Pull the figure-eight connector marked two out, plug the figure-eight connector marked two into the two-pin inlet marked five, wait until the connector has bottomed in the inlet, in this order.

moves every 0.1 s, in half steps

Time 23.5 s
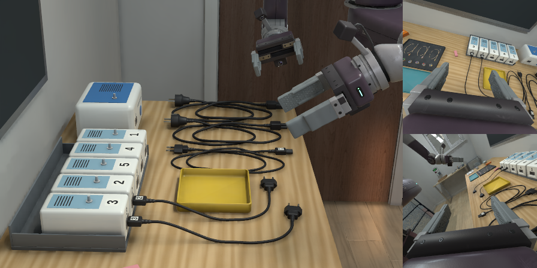C523 R548607614495514401406533509094e556532666 L537589485414552499498499600094e612499506

R502498500 L502498500
L496502502508496499500
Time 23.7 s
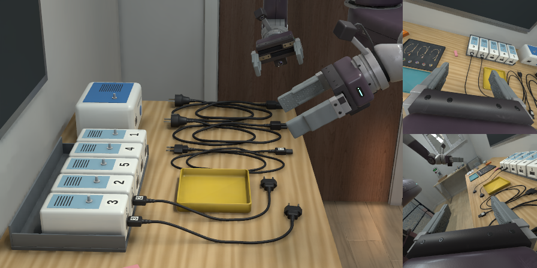C523 R548607614495513401406533509094e556532666 L537589485415552499497498600094e612498506

L489506507520488500494
L477512513534478498500
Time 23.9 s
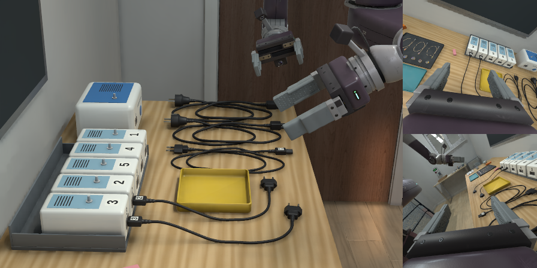C523 R548607614495513401406533509094e556532666 L535590486415552499491488599088e610499506

L468518518548470496497
L464522522554466496500
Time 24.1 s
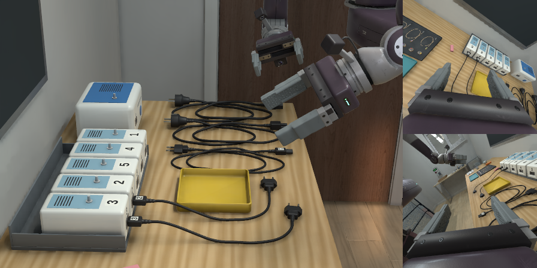C523 R548607614495514401406533509094e556531666 L530592488416554499479469593085e607500506

L462522522556464496496
L462522520556462496500
